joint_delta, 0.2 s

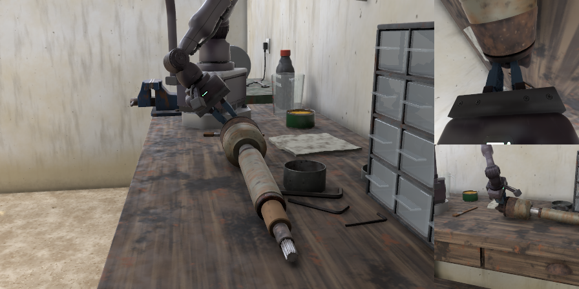R joints 47 63 -40 92 74 82 -59, 210 -364 976, 53 38 -76, -69 -33 -65, 17. Camera 625 -1290 1169, -42 87 -25, 90 43 -2

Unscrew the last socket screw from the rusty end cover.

R573530556468528574472499
